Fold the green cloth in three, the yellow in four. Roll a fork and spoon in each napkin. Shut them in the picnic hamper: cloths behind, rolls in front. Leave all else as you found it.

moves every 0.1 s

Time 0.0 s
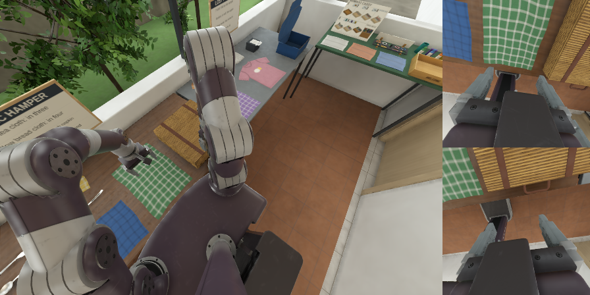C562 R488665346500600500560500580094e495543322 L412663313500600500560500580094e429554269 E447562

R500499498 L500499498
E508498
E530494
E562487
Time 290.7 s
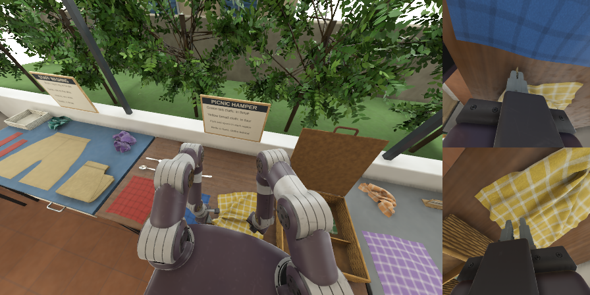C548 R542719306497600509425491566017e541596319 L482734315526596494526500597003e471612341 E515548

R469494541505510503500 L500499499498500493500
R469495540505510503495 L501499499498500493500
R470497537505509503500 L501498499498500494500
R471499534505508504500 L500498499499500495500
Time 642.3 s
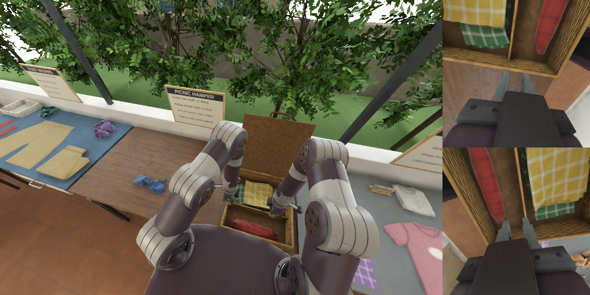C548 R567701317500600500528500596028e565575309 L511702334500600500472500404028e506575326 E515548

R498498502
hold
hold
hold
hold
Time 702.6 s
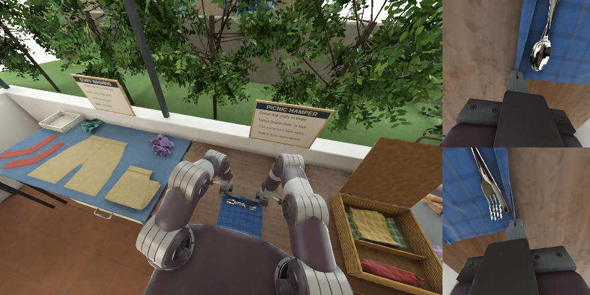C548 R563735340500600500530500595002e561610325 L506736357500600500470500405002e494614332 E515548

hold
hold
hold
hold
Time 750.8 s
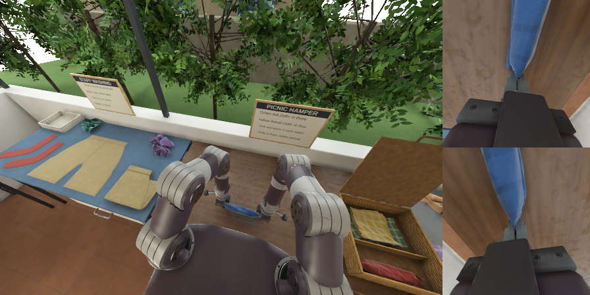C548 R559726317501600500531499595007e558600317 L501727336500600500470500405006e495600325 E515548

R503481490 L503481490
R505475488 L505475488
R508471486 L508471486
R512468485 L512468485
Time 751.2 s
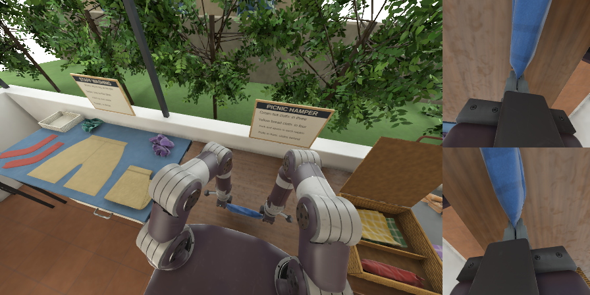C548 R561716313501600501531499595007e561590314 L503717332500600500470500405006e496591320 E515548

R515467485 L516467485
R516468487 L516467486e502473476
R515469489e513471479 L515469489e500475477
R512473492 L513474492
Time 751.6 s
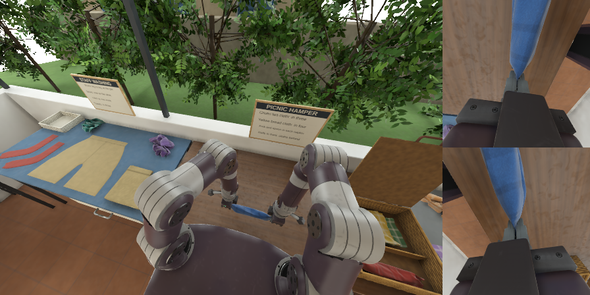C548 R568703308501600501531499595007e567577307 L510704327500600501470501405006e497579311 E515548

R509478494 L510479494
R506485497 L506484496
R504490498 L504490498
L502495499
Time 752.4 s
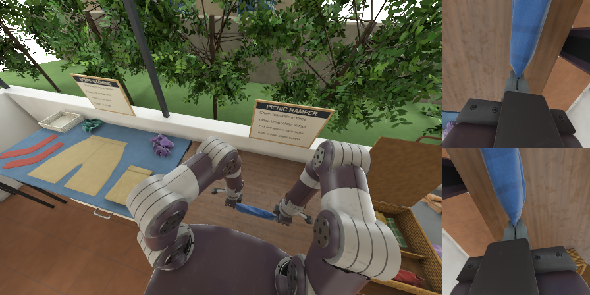C548 R571696306501600500531499595007e569570302 L513697325500600500470500405006e497574308 E515548

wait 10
B500499500
hold
B500498500
hold
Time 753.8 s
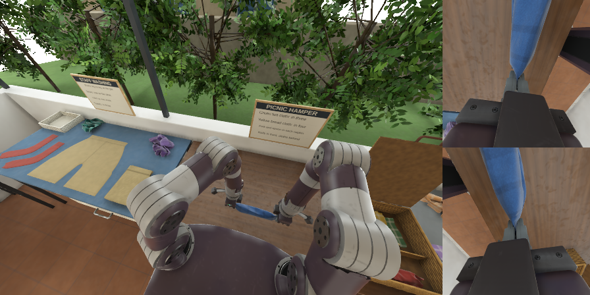C548 R571696306501600500531499595007e569570302 L513697325500600500470500405006e497574308 E515548

B500497500
B500497500
B500497500
B500497500
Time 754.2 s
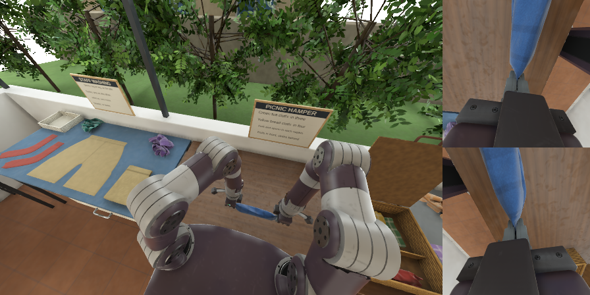C548 R571696306501600500531499595007e569570302 L513697325500600500470500405006e497574308 E515548

B500496500
L499499499 B499495500
B499495500
B500495500
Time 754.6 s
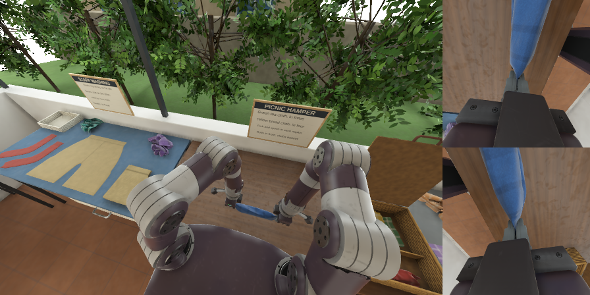C548 R571696306501600500531499595007e569570302 L513697325500600500470500405006e497574308 E515548

R499499499 B500495500
B500495500
B500495500
B500495499
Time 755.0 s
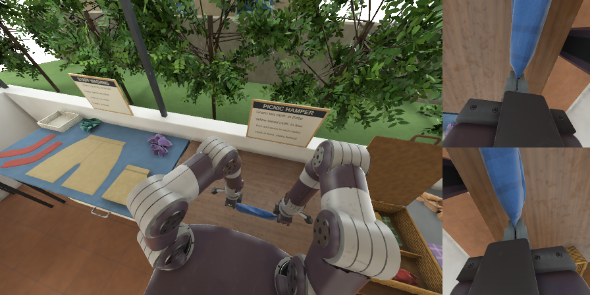C548 R571696306501600500531499595007e569570302 L513697325500600500470500405006e497574308 E515548

B500495499
B500494500
B499494500
B499494500
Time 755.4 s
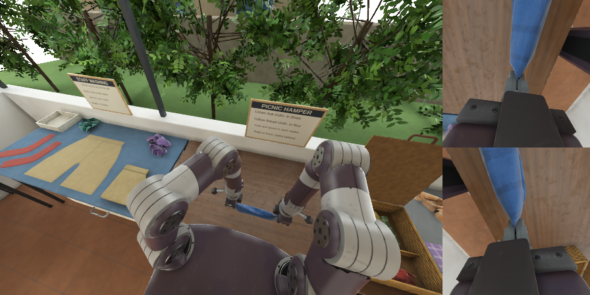C548 R571696306501600500531499595007e569570302 L513697325500600500470500405006e497574308 E515548

B500495500
B500495500
B500495500
B500494500
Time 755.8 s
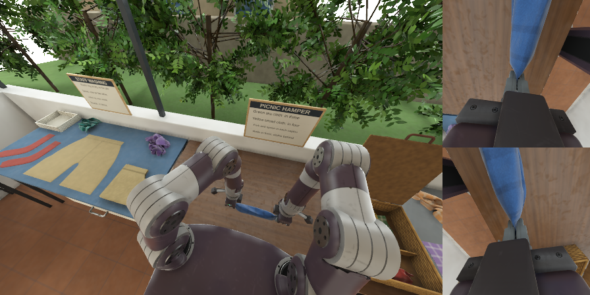C548 R571696306501600500531499595007e569570302 L513697325500600500470500405006e497574308 E515548

B500495500
R500499499 B499495500
B499495500
B500495500
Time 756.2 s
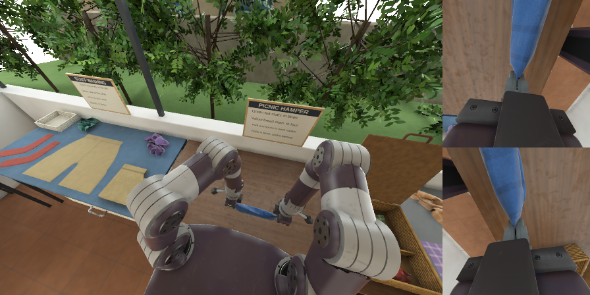C548 R571696306501600500531499595007e569570302 L513697325500600500470500405006e497574308 E515548

B500496500
B500497500
B500497500
B500497500
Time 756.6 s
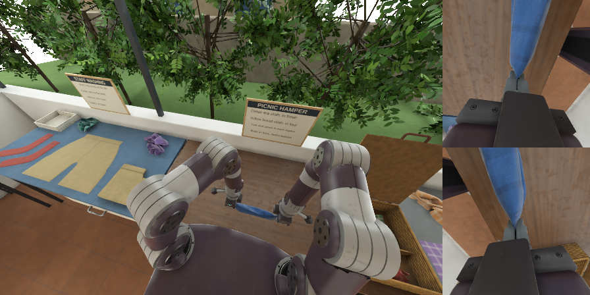C548 R571696306501600500531499595007e569570302 L513697325500600500470500405006e497574308 E515548

B500497500
B500497500
hold
B500498500
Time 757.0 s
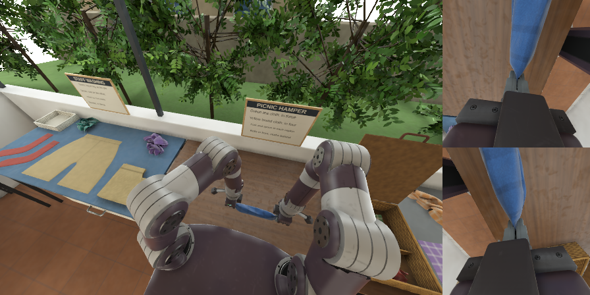C548 R571696306501600500531499595007e569570302 L513697325500600500470500405006e497574308 E515548

hold
hold
hold
hold
hold
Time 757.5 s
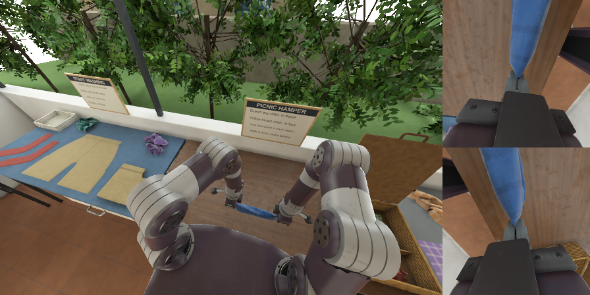C548 R571696306501600500531499595007e569570302 L513697325500600500470500405006e497574308 E515548

B500499500
B500498500
B500498500
B500497499
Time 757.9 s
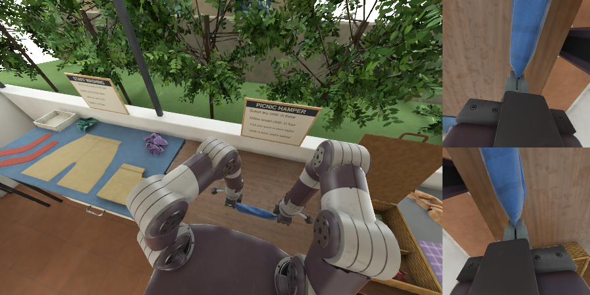C548 R571696306501600500531499595007e569570302 L513697325500600500470500405006e497574308 E515548

B500497499
B499497500
B499497500
B500496500
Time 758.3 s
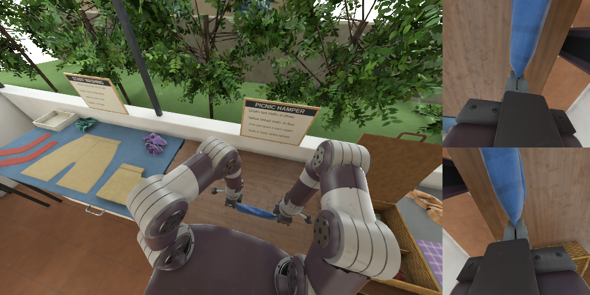C548 R571696306501600500531499595007e569570302 L513697325500600500470500405006e497574308 E515548

B500496500
B500495500
B500495500
B500495500
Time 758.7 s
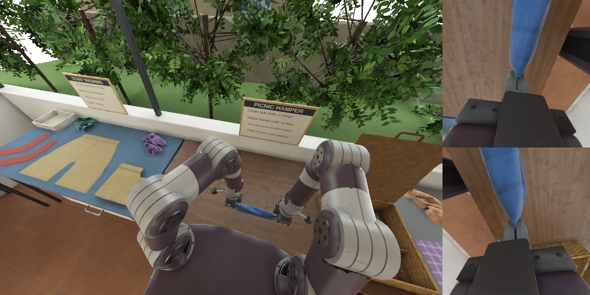C548 R571696306501600500531499595007e569570302 L513697325500600500470500405006e497574308 E515548

B500495500
B500495500
B500495500
B499495500
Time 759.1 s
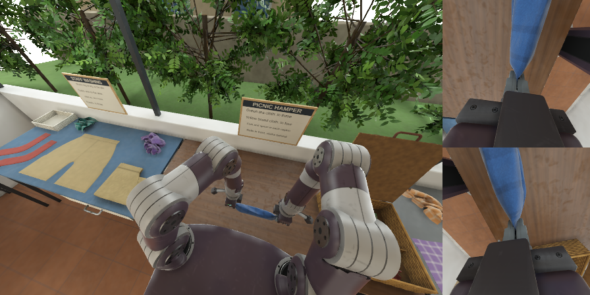C548 R571696306501600500531499595007e569570302 L513697325500600500470500405006e497574308 E515548

B499494500
B500494500
B500494500
B500495500
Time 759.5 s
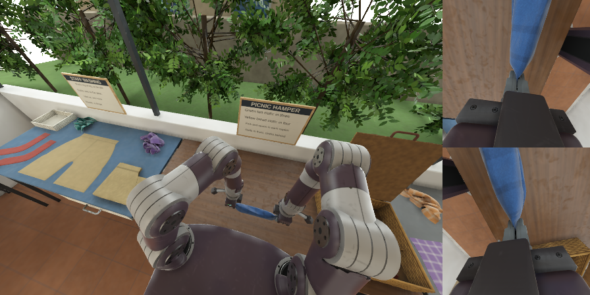C548 R571696306501600500531499595007e569570302 L513697325500600500470500405006e497574308 E515548

B500495500
B500495500
B499494500
B499495499
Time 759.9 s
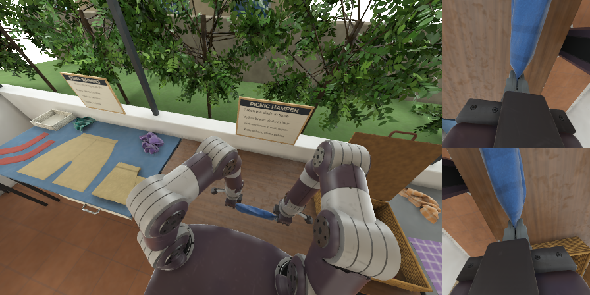C548 R571696306501600500531499595007e569570302 L513697325500600500470500405006e497574308 E515548

B500495499
B500495500
B500495500
B500496500
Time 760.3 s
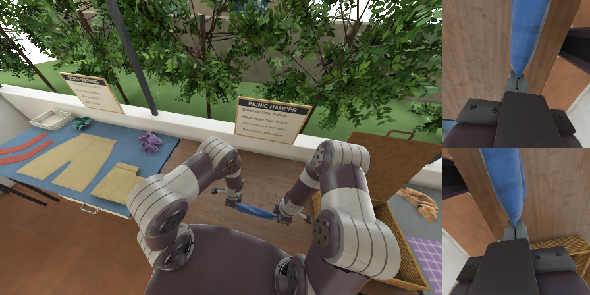C548 R571696306501600500531499595007e569570302 L513697325500600500470500405006e497574308 E515548

B500497500
B500497500
B500497500
B500497500
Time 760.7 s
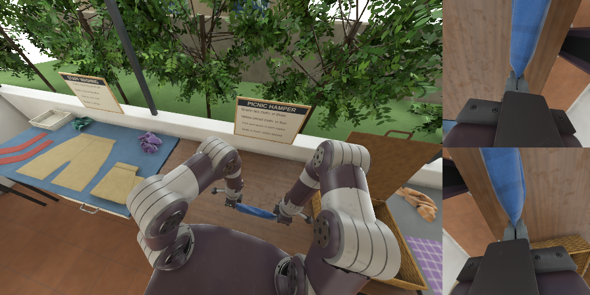C548 R571696306501600500531499595007e569570302 L513697325500600500470500405006e497574308 E515548

hold
B500498500
hold
hold
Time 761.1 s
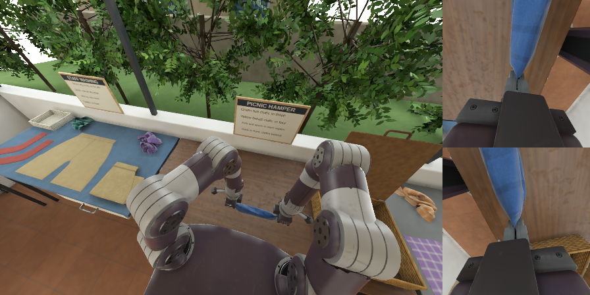C548 R571696306501600500531499595007e569570302 L513697325500600500470500405006e497574308 E515548

hold
hold
B500499500
hold
B500498500
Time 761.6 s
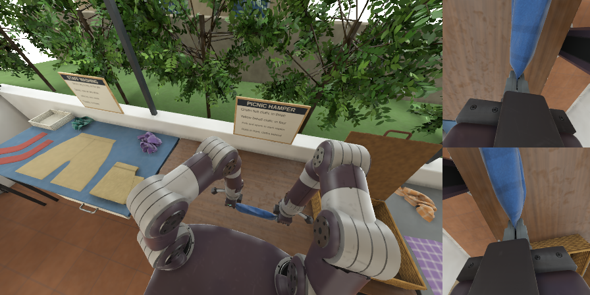C548 R571696306501600500531499595007e569570302 L513697325500600500470500405006e497574308 E515548

hold
B500498500
B499497500
B499497500
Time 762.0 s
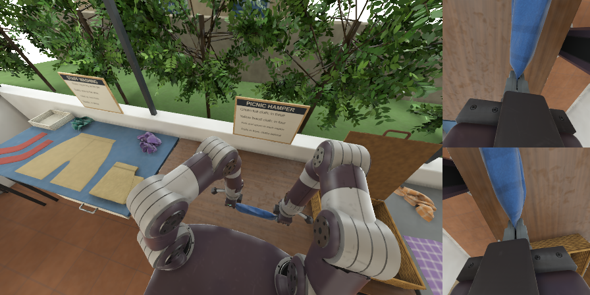C548 R571696306501600500531499595007e569570302 L513697325500600500470500405006e497574308 E515548

B500497500
B500496500
B500496500
B500496500
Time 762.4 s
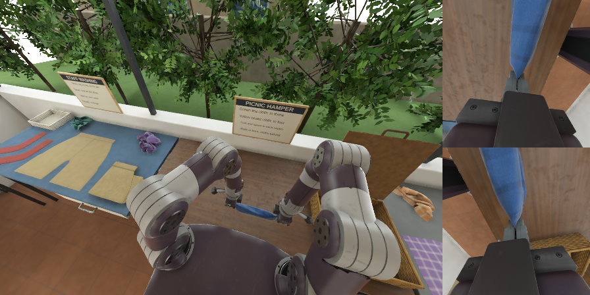C548 R571696306501600500531499595007e569570302 L513697325500600500470500405006e497574308 E515548

B500495500
B500495500
B500495500
B500495499
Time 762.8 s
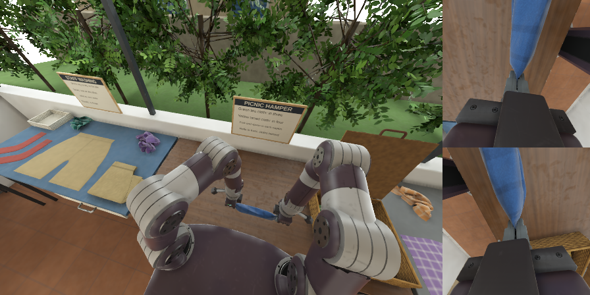C548 R571696306501600500531499595007e569570302 L513697325500600500470500405006e497574308 E515548

B499494500
B499495500
B500495500
B500494499
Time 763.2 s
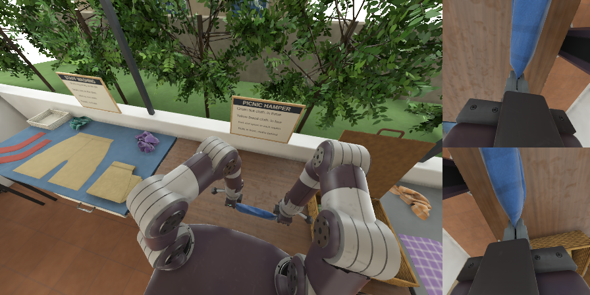C548 R571696306501600500531499595007e569570302 L513697325500600500470500405006e497574308 E515548

B500494500
B500494500
B500495500
B500495500
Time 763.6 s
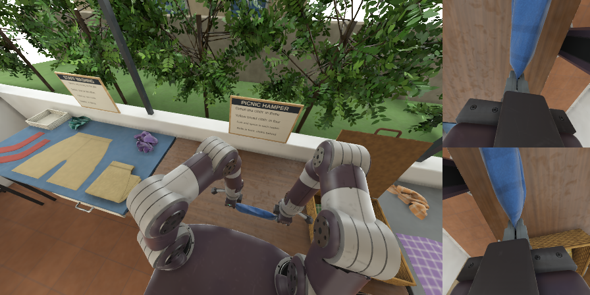C548 R571696306501600500531499595007e569570302 L513697325500600500470500405006e497574308 E515548

B500495500
B499495500
B499495500
B500495500
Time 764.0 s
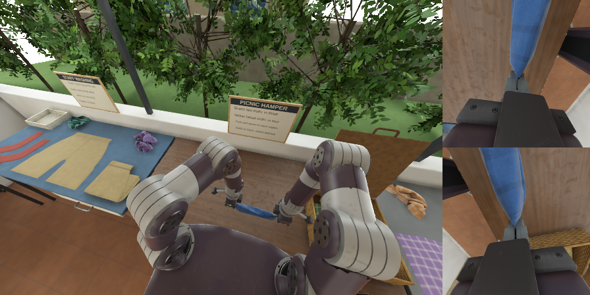C548 R571696306501600500531499595007e569570302 L513697325500600500470500405006e497574308 E515548

B500495500
B500496500
B500496500
B500497500
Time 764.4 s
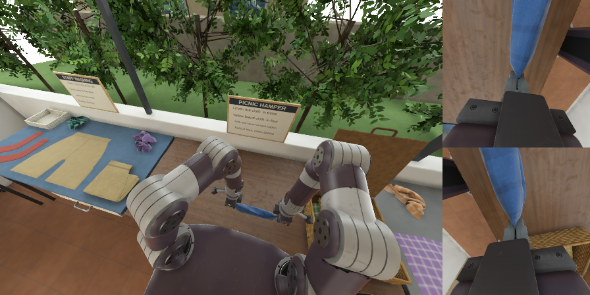C548 R571696306501600500531499595007e569570302 L513697325500600500470500405006e497574308 E515548

B500497500
B500497500
hold
B500498500
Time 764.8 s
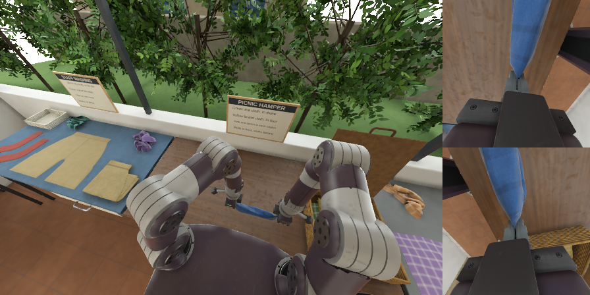C548 R571696306501600500531499595007e569570302 L513697325500600500470500405006e497574308 E515548

hold
hold
B500499500
hold
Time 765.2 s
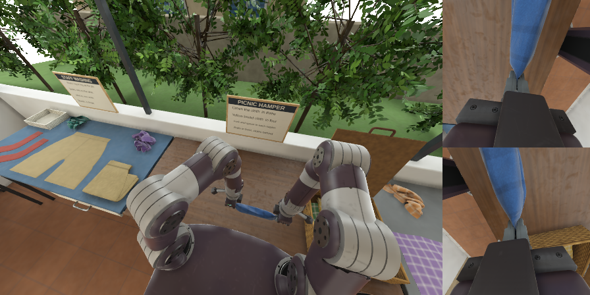C548 R571696306501600500531499595007e569570302 L513697325500600500470500405006e497574308 E515548

hold
hold
B500499499
hold
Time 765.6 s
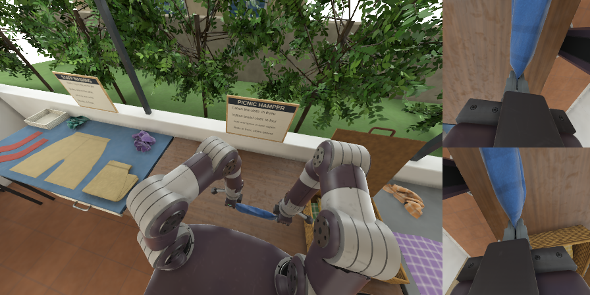C548 R571696306501600500531499595007e569570302 L513697325500600500470500405006e497574308 E515548

B499498500
B499497500
B500497500
B500497500
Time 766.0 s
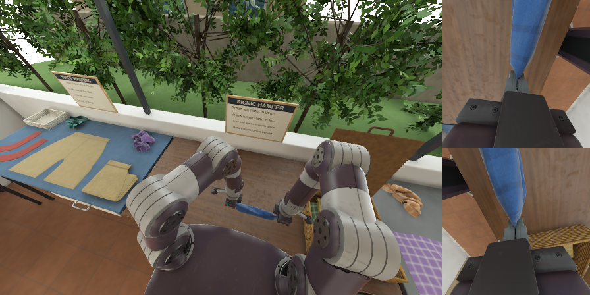C548 R571696306501600500531499595007e569570302 L513697325500600500470500405006e497574308 E515548

B500496500
B500496500
B500496500
B500495500
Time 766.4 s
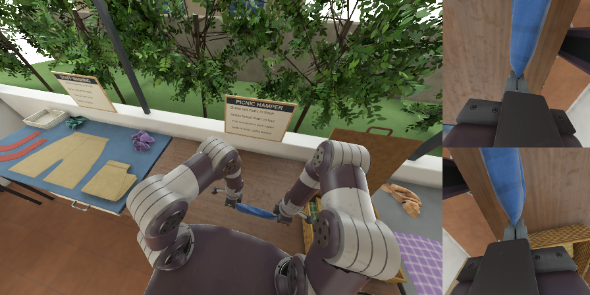C548 R571696306501600500531499595007e569570302 L513697325500600500470500405006e497574308 E515548

B500495500
B500495500
B500495500
B500495500
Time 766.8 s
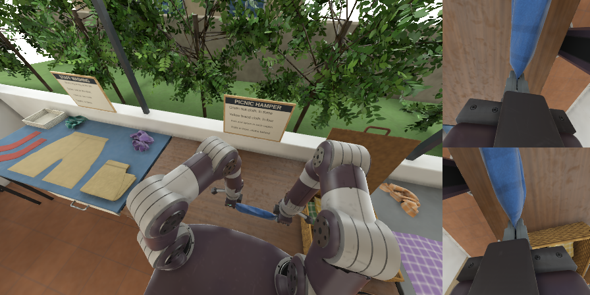C548 R571696306501600500531499595007e569570302 L513697325500600500470500405006e497574308 E515548

B499495500
B499494500
B500494500
B500494500
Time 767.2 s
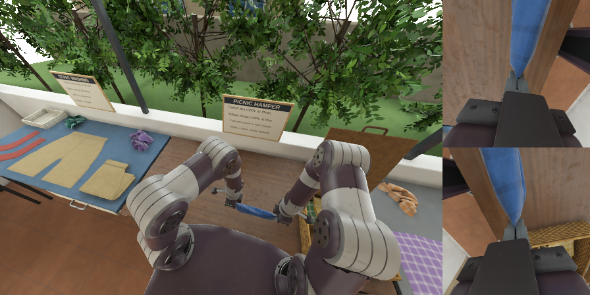C548 R571696306501600500531499595007e569570302 L513697325500600500470500405006e497574308 E515548

B500495500
B500495500
B500495499
B499494499
